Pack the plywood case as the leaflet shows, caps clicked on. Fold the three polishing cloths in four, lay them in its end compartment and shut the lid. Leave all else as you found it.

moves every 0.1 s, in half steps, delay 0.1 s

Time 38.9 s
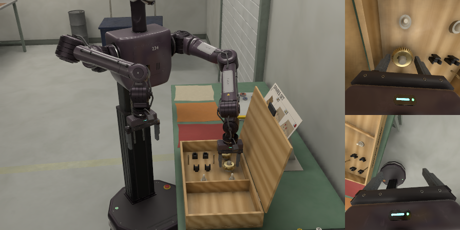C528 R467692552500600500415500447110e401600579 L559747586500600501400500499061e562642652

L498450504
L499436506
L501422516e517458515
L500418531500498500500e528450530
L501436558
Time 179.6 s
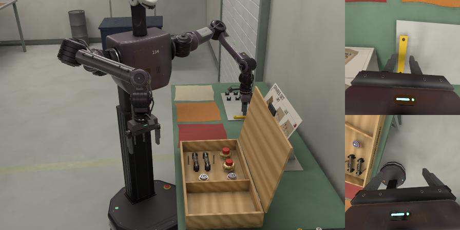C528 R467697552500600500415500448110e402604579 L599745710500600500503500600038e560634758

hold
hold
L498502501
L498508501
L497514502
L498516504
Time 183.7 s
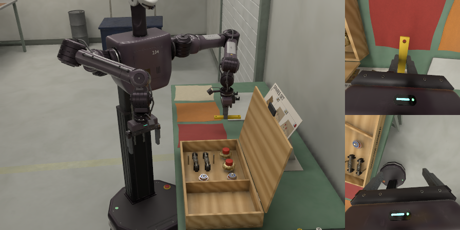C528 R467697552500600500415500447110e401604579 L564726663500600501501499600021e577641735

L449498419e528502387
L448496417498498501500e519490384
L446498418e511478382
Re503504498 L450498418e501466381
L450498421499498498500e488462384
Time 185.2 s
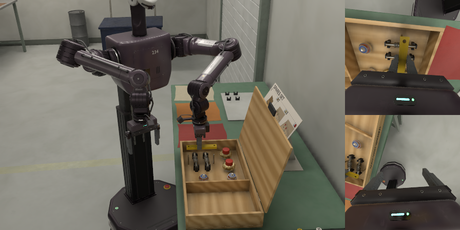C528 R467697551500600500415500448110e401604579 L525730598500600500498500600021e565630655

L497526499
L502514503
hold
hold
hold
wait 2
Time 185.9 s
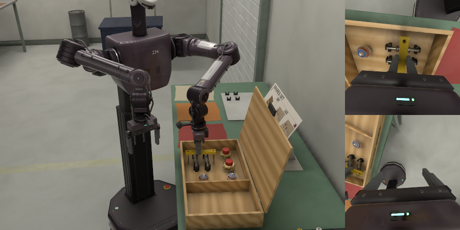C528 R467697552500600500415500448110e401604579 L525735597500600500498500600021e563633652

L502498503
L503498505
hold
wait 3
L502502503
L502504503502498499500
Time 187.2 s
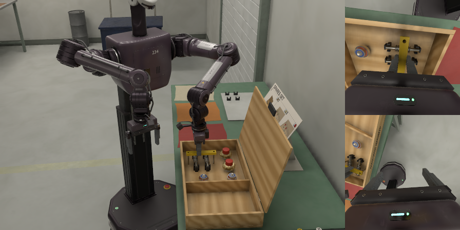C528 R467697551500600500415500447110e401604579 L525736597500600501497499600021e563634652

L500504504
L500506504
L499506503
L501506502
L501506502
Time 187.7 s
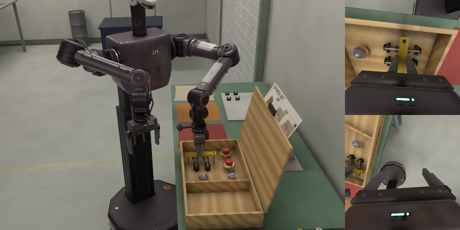C528 R467697552500600500415500447110e401604579 L525738597500600500497500600021e563635652

L499506503
L499504503
L501504502
L502506503
L500506504
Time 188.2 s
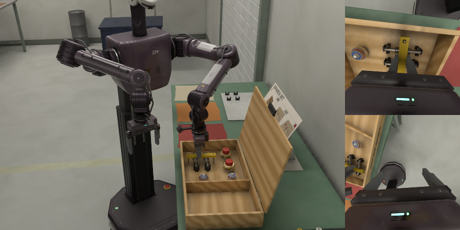C528 R467697552500600500415500447110e401604579 L525740597500600500497500600021e562637651

L499506503
L499506503
hold
hold
L499498503
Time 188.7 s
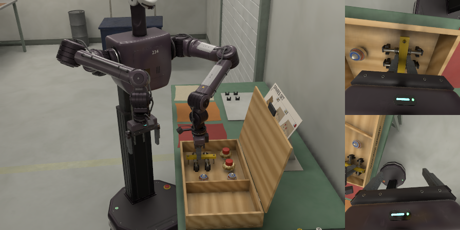C528 R467697552500600500415500448110e401604579 L525742597500600500497500600021e562637651

hold
hold
hold
L501498502500500500519
hold
hold
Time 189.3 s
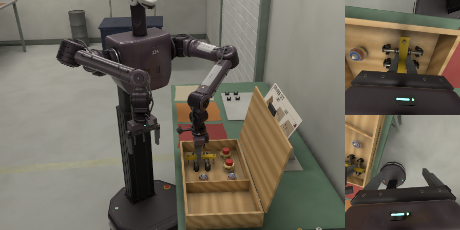C528 R467697552500600500415500447110e401604579 L525742597500600501497499600021e562637651

hold
hold
hold
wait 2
R507502507500496500460 L500492504500500500504
R516508511500492500460 L500482504
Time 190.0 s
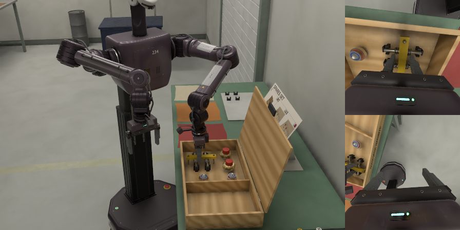C528 R467697552500600500415500448110e401604579 L525742597500600501497499600040e562637651

R526512514500488500460 L500470504
R532516517500482500500 L501460502
R536518520500474500500e534520486 L501452502
R538520519499470498500 L502450503
R536520520499468498500 L506454501498500501500
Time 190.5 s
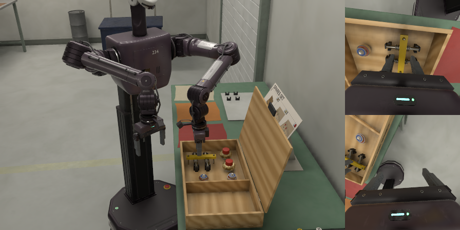C528 R474701555500600500424500435110e407606577 L525733597500600501497499600044e564633653

R533518519500470500460 L507462500498498501500
R530514517500474500460 L512470500500488500500
R525510513499478498471 L514476500500478500500e496480500
R518508510500482500500 L513482499500472500500e497474502
R513508509500486500500 L510486501500468500500e498488501
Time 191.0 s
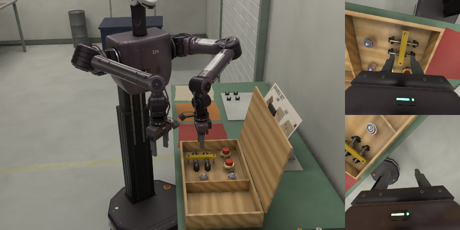C528 R483706559500600500444500417060e415608576 L528723597500600500489500599044e565627655

R510506508500488500500 L510490501500468500500e500500500
R510506508500488500500 L512492500500468500500e500502500
R511506507499490498500 L512492500500468500500e496494498
R511504507499492498500 L512492500500468500500e497488499
R510504508500490500500 L512492500500470500500e497492499
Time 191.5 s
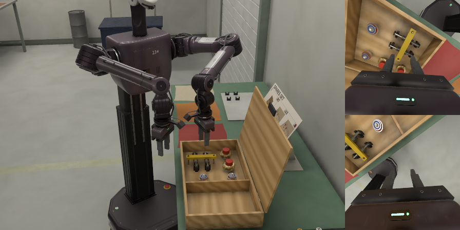C528 R487708561500600500455500411044e419609576 L531721596500600500459500591044e566624656

R510504508498490501500 L510492501500470500500
R510504508498492501500 L512492500500468500500
R510504508500492500500 L512492500500468500500
R509506506502492499500 L512494500500468500500
R509504506500492500500 L509494499499468498500e496492498
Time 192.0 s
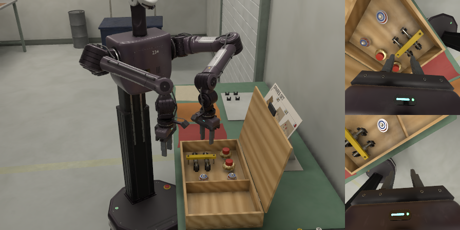C528 R490710562500600500462500407044e423609577 L535719596500600500433500574044e566624658

R509504506500492500500 L510494501499468498500e493484497
R510504508500492500500 L512492500500470500500e497492499
R510506508500492500500 L512492500500470500500
R511506507499492498500 L513492499500468500500
R511506507499494498500 L513492499500470500500
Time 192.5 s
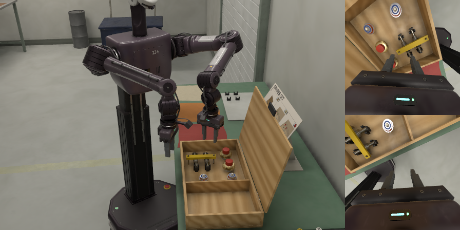C528 R493712564500600500470500405044e426610577 L538717595500600500414500550044e567622659

R510504508500494500500 L512492500500474500500
R510504508500494500500 L510492501500476500500
R510504508500494500500 L510492501500480500500e496490498
R506504506 L510494501500486500500e493484497
R505504504500498500500 L507494500500490500500e492488495
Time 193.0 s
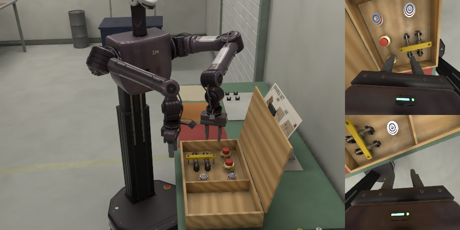C528 R496713565500600500476500403044e429610577 L542715594500600500404500527044e567622660

hold
R499498503
hold
hold
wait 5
B500500502
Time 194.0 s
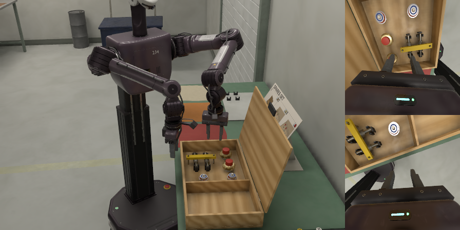C528 R497714565500600500477500403044e430611577 L543715594500600500403500523044e567620660

B499498509
B499495518
B498493527
L497498502 B497492536
B496490545
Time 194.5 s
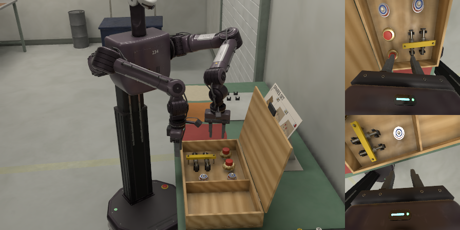C528 R503714568500600500483500401044e434611576 L547715599500600500401500517044e567620665

B496487552
B496486559
B496485564
B496483569
B495482573
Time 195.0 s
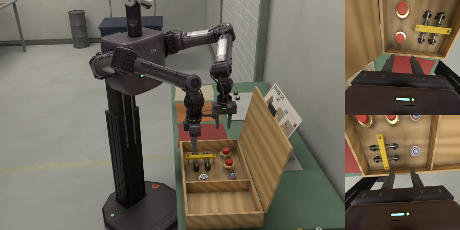C528 R521714580500600500505500400044e451611572 L557715620500600500400500494044e562620688

B495482577
B495481578
B495481579
B495481578
B495482577
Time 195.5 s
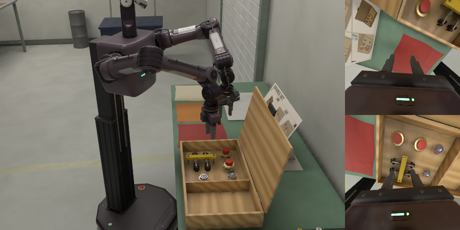C528 R540714602500600500535500406044e476611573 L562715651500600500406500465044e548620716

B495483574
B496483570
B496484565
B496486559
B496488553
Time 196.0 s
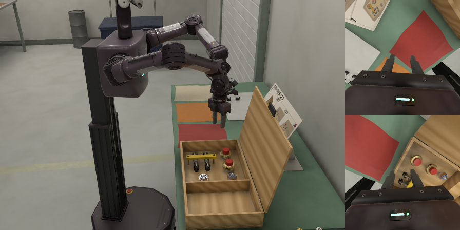C528 R552714626500600500559500419044e498611581 L560715679500600500419500441044e527620738

B497489545
B497491537
B498493528
B499496520
B499498510
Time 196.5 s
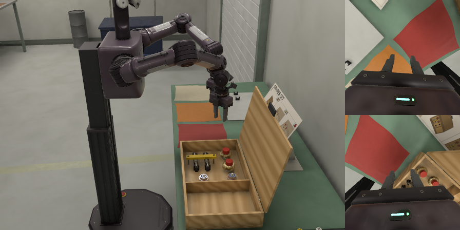C528 R555714640500600500570500429044e509611588 L555715693500600500429500430044e512620748

hold
hold
hold
hold
R497500499 L497500499
R497508499e503514505 L497508499e502512496
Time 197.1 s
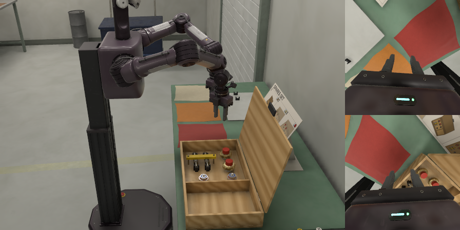C528 R555714641500600500571500430044e510611589 L554715694500600500430500429044e511620749

R497524499e503528505 L497524499e502528496
R497538499e503542505 L498538501e504540495
R498548501e506548506 L498548501e504546495
R498544501e504544507 L497544499e504544495
R497536499e503540505 L497536499e502540496
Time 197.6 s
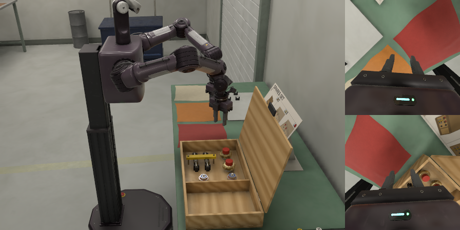C528 R555722641500600500571500430044e511619589 L554723695500600500430500429044e511628749

R497532499e502538503 L497530499e502536496
R497532499e502538503 L497532499e501536494
R497528499e500536504 L497528499e501536494
R497516499e499526503 L497516499e500526496
L498502501
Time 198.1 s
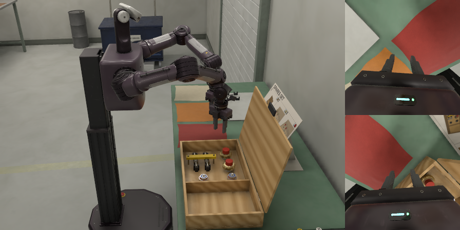C528 R555732641500600500571500430044e511629590 L554733694500600500430500429044e511638749

hold
hold
R497500499
hold
R500504500 L499504498
